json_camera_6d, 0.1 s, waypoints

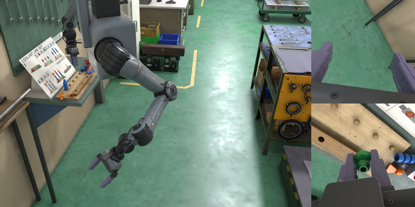R -558 -279 2040, 1 85 53, -61 -42 68, 25. L -257 323 1313, -63 74 24, -59 -66 46, 94. Base. Camera 1791, -1 -85 -53
{"right": {"position": [-0.558, -0.279, 2.040], "rotation": [-0.796, 0.327, -0.510, -0.606, -0.419, 0.677], "gripper": 0.025}, "left": {"position": [-0.257, 0.323, 1.313], "rotation": [-0.494, -0.151, -0.856, -0.595, -0.659, 0.460], "gripper": 0.094}, "base": [0.000, 0.000, 0.000]}

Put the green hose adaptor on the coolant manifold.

{"right": {"position": [-0.555, -0.278, 2.041], "rotation": [-0.803, 0.324, -0.500, -0.596, -0.424, 0.682], "gripper": 0.022}, "left": {"position": [-0.254, 0.323, 1.313], "rotation": [-0.495, -0.151, -0.856, -0.595, -0.659, 0.460], "gripper": 0.094}, "base": [0.023, -0.011, -0.041]}
